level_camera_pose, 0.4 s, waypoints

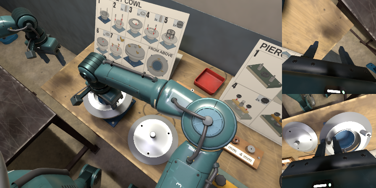R -140 558 277, 0 100 0, -79 0 61, 24. L -405 571 495, 0 100 -1, -97 0 22, 68. Base. Camera 690, -5 87 49, 100 5 0
R465640319500600500421500561024 L399643374500600499403500522068 B500500500

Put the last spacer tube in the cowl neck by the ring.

R469632321500600500421500561027
